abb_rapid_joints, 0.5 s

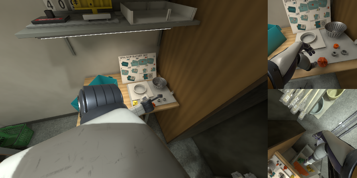R joints -33 22 41 132 -113 92 -89, 304 -328 214, 33 86 -40, 19 -47 -86, 96, tips 15 -12 123, 21 106 124, 4 106 125, -13 107 122, -28 104 102. L joints -20 14 2 121 -25 -77 101, 404 378 101, 45 -3 -89, -8 -100 -1, 31, tips 15 -24 124, 24 -70 125, 6 -70 125, -10 -40 66, -21 -39 60. Torso joints 865. Base. Head 62 49. Camera 87 68 753, 31 58 -76, 88 -47 0
T_ROB_R: MoveAbsJ [-33.2,21.8,40.6,131.8,-112.5,92.1,-89.0], vmax, fine, tool0;
T_ROB_R: g_MoveTo 96.0;
T_ROB_R: Set_thumb [15.0,-11.9,123.1];
T_ROB_R: Set_index [21.1,105.6,124.2];
T_ROB_R: Set_middle [4.0,106.2,125.3];
T_ROB_R: Set_ring [-12.5,106.7,121.6];
T_ROB_R: Set_little [-28.1,104.4,102.2];
T_ROB_L: MoveAbsJ [-19.9,13.5,2.1,120.7,-25.2,-77.2,100.7], vmax, fine, tool0;
T_ROB_L: g_MoveTo 31.3;
T_ROB_L: Set_thumb [14.5,-23.6,124.2];
T_ROB_L: Set_index [23.8,-70.0,124.9];
T_ROB_L: Set_middle [6.2,-69.8,125.2];
T_ROB_L: Set_ring [-9.8,-39.9,65.8];
T_ROB_L: Set_little [-21.4,-39.2,59.7];
Set_torso [864.9];
Set_base [0.0,0.0,0.0];
Set_head [62.0,49.1];

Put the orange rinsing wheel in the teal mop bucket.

T_ROB_R: MoveAbsJ [-33.2,21.8,40.5,131.8,-112.6,92.1,-89.0], vmax, fine, tool0;
T_ROB_L: MoveAbsJ [-18.9,13.3,1.7,117.9,-25.1,-75.4,101.1], vmax, fine, tool0;
T_ROB_L: g_MoveTo 31.5;
T_ROB_L: Set_thumb [14.6,-23.9,124.4];
T_ROB_L: Set_middle [5.9,-70.5,125.2];
T_ROB_L: Set_ring [-9.8,-39.9,65.9];
T_ROB_L: Set_little [-20.7,-39.0,59.3];
Set_base [0.1,0.0,0.0];
Set_head [61.9,49.1];
